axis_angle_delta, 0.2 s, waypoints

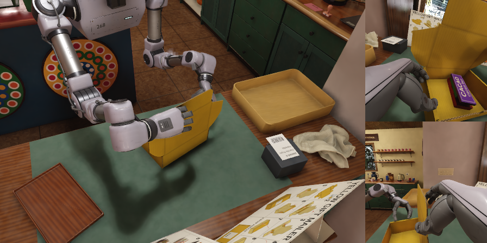R 554 -73 253, -43 59 -69, 47 79 39, 57, tips 15 11 124, 24 82 125, 5 83 126, -14 83 122, -36 83 110. L 457 122 85, 3 -73 -68, -99 -10 6, 53, tips 19 -14 124, 24 -81 125, 5 -82 125, -14 -83 122, -36 -83 109. Base. Camera 1038 -478 888, -51 47 -72, 63 77 5

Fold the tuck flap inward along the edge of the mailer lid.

right position: -0.2 0.1 0.1; rotation: -0.32 -0.87 0.37 9.4; gripper: 5.7; thumb: 0.0 0.0 0.0; index: 0.0 0.1 0.0; middle: 0.0 0.1 0.0; ring: 0.0 0.0 0.0; little: 0.0 0.1 0.0
left position: -0.3 -0.1 -0.8; rotation: 0.61 0.78 0.14 0.8; gripper: 5.5; thumb: -0.4 0.2 0.0; index: 0.0 0.0 0.1; middle: 0.0 0.0 0.0; ring: 0.0 0.0 0.0; little: 0.0 0.0 -0.1
